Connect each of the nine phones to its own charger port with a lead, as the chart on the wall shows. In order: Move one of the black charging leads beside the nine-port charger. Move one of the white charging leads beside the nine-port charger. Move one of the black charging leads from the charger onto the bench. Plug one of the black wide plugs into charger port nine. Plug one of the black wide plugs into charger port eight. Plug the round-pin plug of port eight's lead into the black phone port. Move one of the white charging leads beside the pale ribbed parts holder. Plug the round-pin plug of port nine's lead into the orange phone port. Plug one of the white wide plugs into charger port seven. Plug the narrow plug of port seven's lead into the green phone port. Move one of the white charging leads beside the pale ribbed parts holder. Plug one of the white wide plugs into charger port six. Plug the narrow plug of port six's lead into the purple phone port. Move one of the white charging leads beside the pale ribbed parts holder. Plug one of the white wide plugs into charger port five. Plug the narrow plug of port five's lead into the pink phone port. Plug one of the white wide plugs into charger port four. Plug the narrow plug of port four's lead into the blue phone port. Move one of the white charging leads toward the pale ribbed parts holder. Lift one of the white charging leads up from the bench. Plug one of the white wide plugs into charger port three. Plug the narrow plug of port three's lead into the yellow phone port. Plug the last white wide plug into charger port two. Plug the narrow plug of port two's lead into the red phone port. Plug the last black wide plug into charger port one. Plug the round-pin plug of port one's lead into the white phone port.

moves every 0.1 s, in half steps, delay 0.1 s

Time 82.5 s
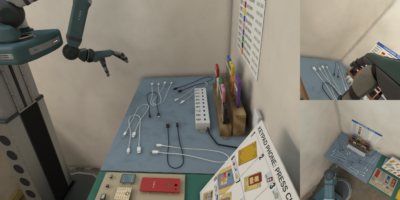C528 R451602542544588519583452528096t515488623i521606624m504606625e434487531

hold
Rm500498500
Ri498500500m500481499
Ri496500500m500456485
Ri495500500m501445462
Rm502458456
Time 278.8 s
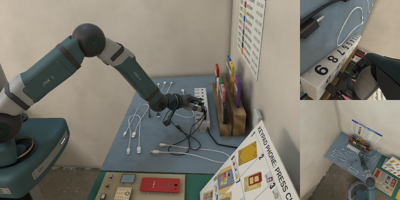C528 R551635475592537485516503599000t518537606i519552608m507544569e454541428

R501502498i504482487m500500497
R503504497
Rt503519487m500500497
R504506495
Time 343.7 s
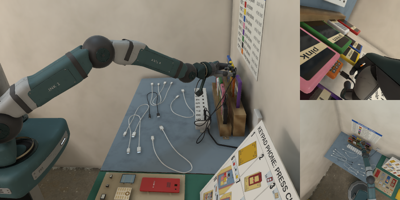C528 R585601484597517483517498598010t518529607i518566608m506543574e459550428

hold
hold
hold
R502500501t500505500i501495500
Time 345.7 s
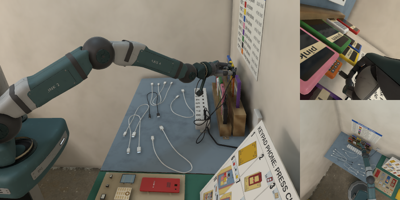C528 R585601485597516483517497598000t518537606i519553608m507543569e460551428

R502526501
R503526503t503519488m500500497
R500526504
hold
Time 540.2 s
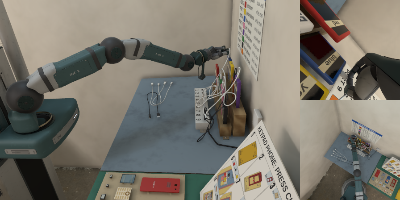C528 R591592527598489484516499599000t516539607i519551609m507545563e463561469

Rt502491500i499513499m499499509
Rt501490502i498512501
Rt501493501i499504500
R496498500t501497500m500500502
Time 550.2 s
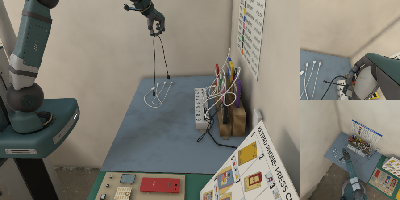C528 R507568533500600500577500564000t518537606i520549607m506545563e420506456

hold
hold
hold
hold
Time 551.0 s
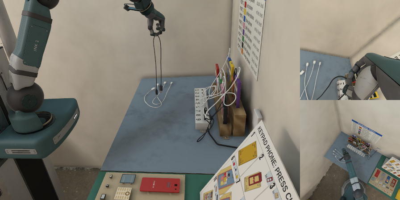C528 R507568533500600500577500564000t518537606i520549607m506545563e420506456

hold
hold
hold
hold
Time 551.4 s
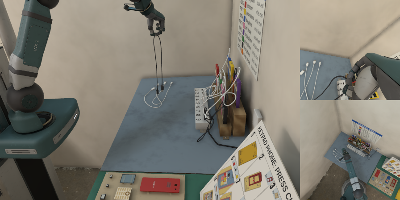C528 R507568533500600500577500564000t518537606i520549607m506545563e420506456

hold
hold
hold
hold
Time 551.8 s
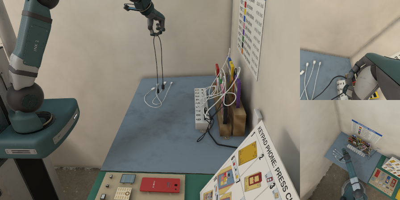C528 R507568533500600500577500564000t518537606i520549607m506545563e420506456

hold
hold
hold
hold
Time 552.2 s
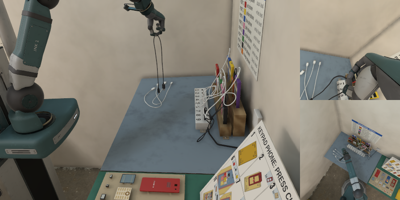C528 R507568533500600500577500564000t518537606i520549607m506545563e420506456

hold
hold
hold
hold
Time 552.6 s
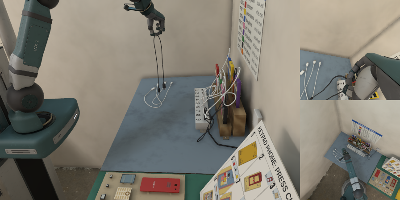C528 R507568533500600500577500564000t518537606i520549607m506545563e420506456

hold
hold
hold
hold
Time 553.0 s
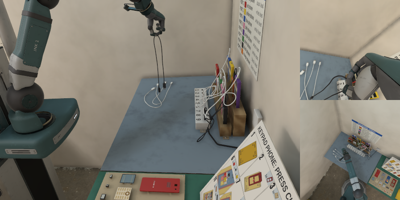C528 R507568533500600500577500564000t518537606i520549607m506545563e420506456

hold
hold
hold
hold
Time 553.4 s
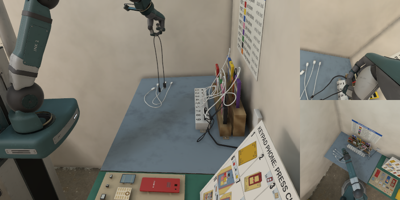C528 R507568533500600500577500564000t518537606i520549607m506545563e420506456

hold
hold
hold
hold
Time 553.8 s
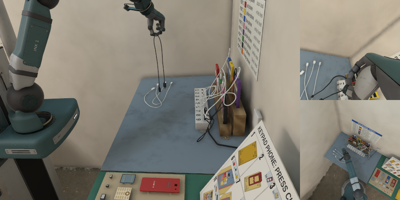C528 R507568533500600500577500564000t518537606i520549607m506545563e420506456

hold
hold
R499504491491492501500
R499508482480482501500
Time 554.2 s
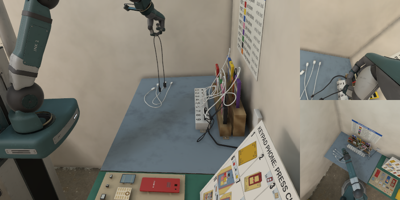C528 R507568533500600500577500564000t518537606i520549607m506545563e420506456

R498510478476474501500
R499510476473472502500
R497510475473470502500
R499510476475470503500
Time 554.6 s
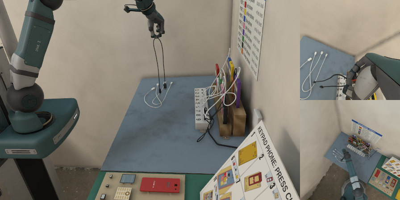C528 R507570528501598482564513576000t518537606i520549607m506545563e422508457

R499510476477470503500
R497512475476470505500
R497512477478470506500
R498510478478470506500
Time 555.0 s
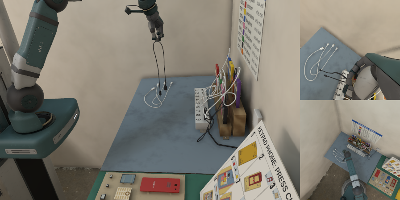C528 R507572522504594467546528585000t518537606i520549607m506545563e425509459

R499510476480468507500
R497512475479468509500
R497512475481468509500
R497512475481468509500
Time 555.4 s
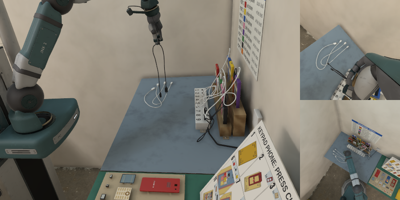C528 R506574517509589455524542587000t518537606i520549607m506545563e428512460

R500512474483466510500
R498512473483466510500
R498514473485468511500
R497514471487470512500
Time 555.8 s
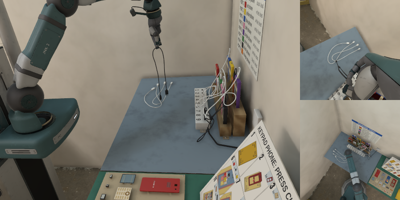C528 R506576512515584447500553584000t518537606i520549607m506545563e431514462

R496518468489472511500
R497520464489476511500
R497524460492482510500
R497530455494488508500
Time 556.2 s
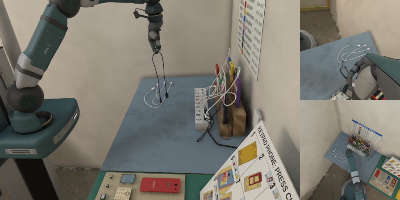C528 R506580505519580444480559578000t518537606i520549607m506545563e433515462

R497532455496496505500
R497530454499502502500
R497530454500506500500
R496528451500508500500
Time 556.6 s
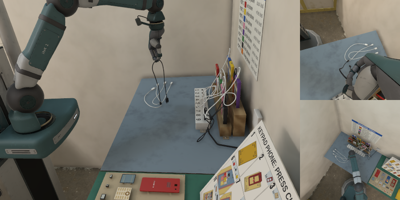C528 R505587495518580443476560576000t518537606i520549607m506545563e432513458

R497528445500512500500
R498526436500512500500
R498526432500514500500
R498522430500514500500
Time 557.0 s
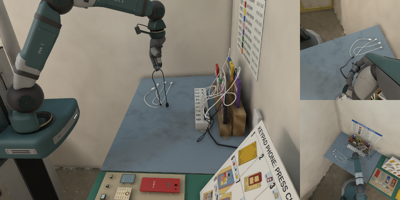C528 R505593483513580441482560578000t518537606i520549607m506545563e431511453

R498524432500514500500
R497526429500514500500
R496534425500516500500
R498540421500518500500
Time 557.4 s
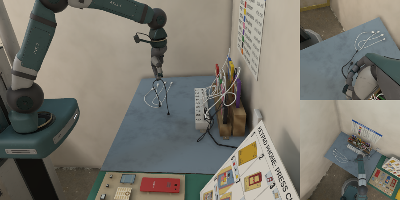C528 R504598469507580440491560579000t518537606i520549607m506545563e429508447

R498546421500518500500
R497552423500518500500
R496556427500518500500
R497560429500516500500
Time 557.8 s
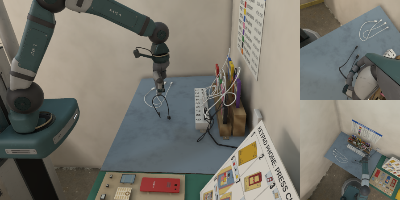C528 R503607455500580440500560580000t518537606i520549607m506545563e430508442

R497564434500516500500
R497568438500516500500
R498568443500514500500
R496570446500512500500
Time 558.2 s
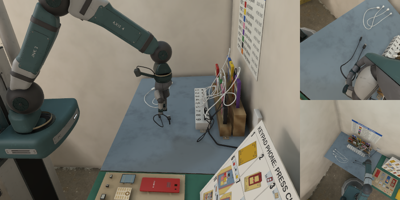C528 R502622439492580440510560579000t518537606i520549607m506545563e435510438

R497572454500512500500
R498572458500510500500
R499566465500508500500
R499558471501506498500
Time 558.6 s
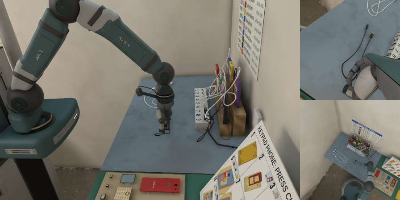C528 R501635431487580441516560578000t518537606i520549607m506545563e443515434

R498552478501506498500
R499546482
R500542485500504500500
R500540485500504500500
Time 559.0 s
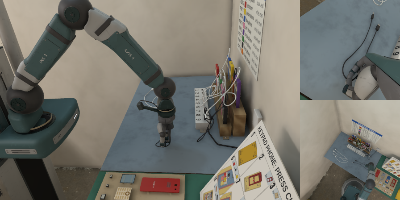C528 R501647425485580442519560577000t517537606i520549607m506545563e449521432

R499526491
hold
hold
hold
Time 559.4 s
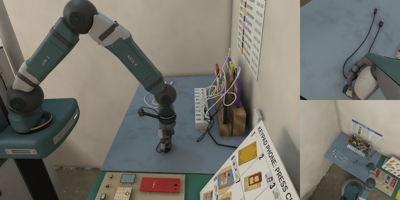C528 R501651424484580442521560577000t517537606i520549607m506545563e452524431

hold
Rt500503498i500499497m500500502
Rt500497501i499508500m500499504
Rt500493501i498515501m500499510
Rt500492501i498515501m500499506
Ri498515502
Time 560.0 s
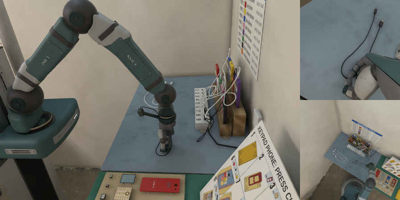C528 R501651424484580442521560577000t517535606i519553606m506544567e451523431

Ri498514503m500500502
R500506500i497514503
R500506500i497514504m500500502
R502498501i497514504m500500502
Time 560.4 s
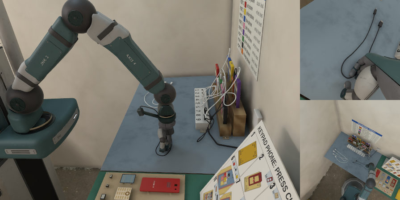C528 R501650423484580442521560577007t517529606i519560605m506543572e451523431

R502488501i497514505
R501476503i498512504
R498466504500500500500
R498458521500502496500i500496500
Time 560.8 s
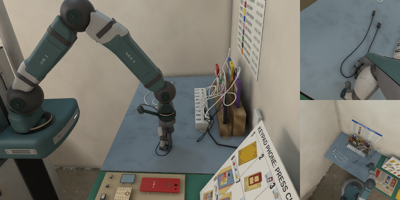C528 R501648424484580442521560577014t517529606i516573609m506543574e450521431

R496460542500504489500i501491498
R492478577502508484500i501491498
R491494607505510478500
R488504623508510475500
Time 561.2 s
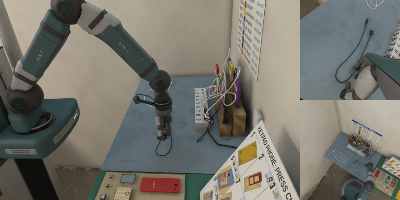C528 R500641432488581443527558577011t517529607i517567608m506543574e443516435

R489506627512512475500i500499500
R486506628516512476500
R488506629518512477500
R487506631522512479500
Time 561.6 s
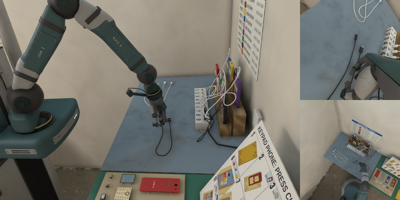C528 R499642457498586450542546578010t517529607i517565608m506543574e438513445

R487506631525512480500
R485508630527512481500
R485508630530512484500
R484506628531512487500
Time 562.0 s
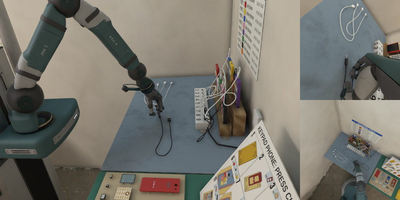C528 R497643483507593464554527580010t517529606i517565608m506543574e435514454

R486506624532512490500
R487506605529510492500
R488506582524508495500
R492504546514504497500
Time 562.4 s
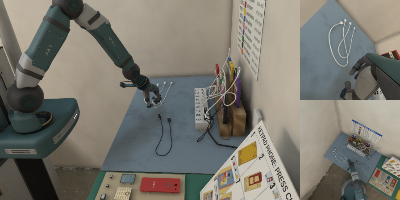C528 R495645507512598483562506578010t517529606i517565608m506543574e435517463

R496500520
R498500506503500499500
R499500502
hold
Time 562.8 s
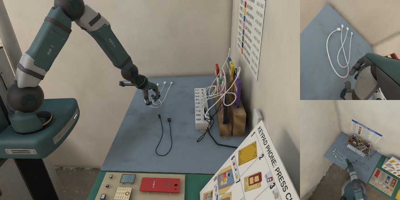C528 R494645514513599489563500577010t517529606i517565608m506543574e434518466

R502502501t500502500
R505516509t500502499i500497499
R509532515500498500500t500503500i500497500
R507534514t500501499i500498499
